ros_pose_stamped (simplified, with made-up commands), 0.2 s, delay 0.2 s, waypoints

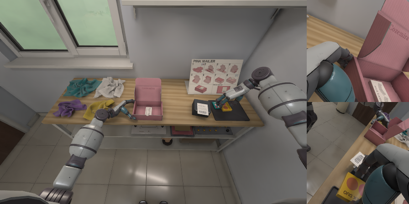R 642 -491 896, -1 -1 -100, -8 100 -1, 54, tips 21 19 153, 30 93 155, 6 93 155. L 664 148 798, 2 -89 -46, -100 -2 0, 119, tips 21 20 147, 30 -136 150, 6 -131 154. Base. Head 1 50. Camera 142 1 1514, 64 1 -77, 2 -100 0
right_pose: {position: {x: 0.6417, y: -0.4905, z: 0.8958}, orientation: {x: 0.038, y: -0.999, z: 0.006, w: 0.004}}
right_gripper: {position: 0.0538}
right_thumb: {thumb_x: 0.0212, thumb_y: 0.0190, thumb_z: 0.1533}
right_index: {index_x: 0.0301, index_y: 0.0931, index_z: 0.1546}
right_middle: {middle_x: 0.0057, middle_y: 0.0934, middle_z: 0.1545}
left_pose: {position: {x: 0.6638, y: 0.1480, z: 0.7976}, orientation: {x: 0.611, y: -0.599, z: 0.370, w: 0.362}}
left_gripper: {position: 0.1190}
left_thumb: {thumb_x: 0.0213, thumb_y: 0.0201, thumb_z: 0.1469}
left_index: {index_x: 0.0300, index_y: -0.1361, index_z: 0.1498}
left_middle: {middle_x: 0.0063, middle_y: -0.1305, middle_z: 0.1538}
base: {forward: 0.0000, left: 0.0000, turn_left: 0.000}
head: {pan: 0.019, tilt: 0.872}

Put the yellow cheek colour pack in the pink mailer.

right_pose: {position: {x: 0.6318, y: -0.3871, z: 0.8938}, orientation: {x: 0.038, y: -0.999, z: 0.004, w: 0.004}}
right_gripper: {position: 0.0395}
right_thumb: {thumb_x: 0.0222, thumb_y: 0.0365, thumb_z: 0.1512}
right_index: {index_x: 0.0298, index_y: 0.0829, index_z: 0.1534}
right_middle: {middle_x: 0.0058, middle_y: 0.0872, middle_z: 0.1532}
left_pose: {position: {x: 0.6641, y: 0.1480, z: 0.7963}, orientation: {x: 0.612, y: -0.599, z: 0.369, w: 0.361}}
left_thumb: {thumb_x: 0.0198, thumb_y: 0.0113, thumb_z: 0.1489}
left_index: {index_x: 0.0296, index_y: -0.1236, index_z: 0.1540}
left_middle: {middle_x: 0.0063, middle_y: -0.1228, middle_z: 0.1540}
base: {forward: 0.0000, left: -0.0001, turn_left: 0.000}
head: {pan: 0.010, tilt: 0.868}
